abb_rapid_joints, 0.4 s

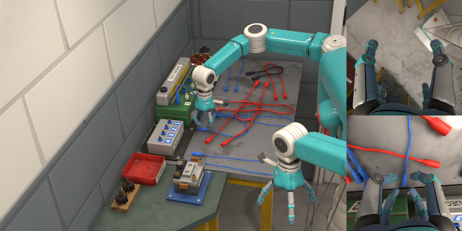R joints 83 52 -83 81 93 -77 21, 544 -254 849, 1 -1 -100, 91 42 1, 36, tips 0 -25 123, 25 0 123, 0 25 123, -25 0 123. L joints 118 97 -108 132 -71 79 -39, 328 346 984, -1 -1 -100, -1 -100 1, 126, tips 0 73 123, 73 0 123, 0 -73 123, -73 0 123. Torso joints 387. Base. Camera 529 1243 1881, 8 -83 -55, -100 -4 -9
T_ROB_R: MoveAbsJ [82.7,51.9,-83.1,81.4,92.8,-77.3,21.2], vmax, fine, tool0;
T_ROB_R: g_MoveTo 35.9;
T_ROB_R: Set_thumb [0.0,-24.7,123.1];
T_ROB_R: Set_index [24.9,0.0,123.3];
T_ROB_R: Set_middle [0.0,24.6,123.2];
T_ROB_R: Set_ring [-24.9,0.0,123.2];
T_ROB_L: MoveAbsJ [117.8,97.1,-107.8,132.3,-71.2,78.6,-38.5], vmax, fine, tool0;
T_ROB_L: g_MoveTo 126.1;
T_ROB_L: Set_thumb [0.0,72.7,123.1];
T_ROB_L: Set_index [72.8,0.0,123.1];
T_ROB_L: Set_middle [0.0,-72.8,123.1];
T_ROB_L: Set_ring [-72.8,0.0,123.1];
Set_torso [386.5];
Set_base [0.0,0.0,0.0];

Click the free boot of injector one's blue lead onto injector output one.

T_ROB_R: MoveAbsJ [81.4,49.1,-84.9,76.1,95.5,-76.4,21.2], vmax, fine, tool0;
T_ROB_R: g_MoveTo 35.7;
T_ROB_R: Set_thumb [0.0,-24.3,123.1];
T_ROB_R: Set_index [24.8,0.0,123.4];
T_ROB_R: Set_middle [0.0,24.8,123.7];
T_ROB_R: Set_ring [-25.2,0.0,123.8];
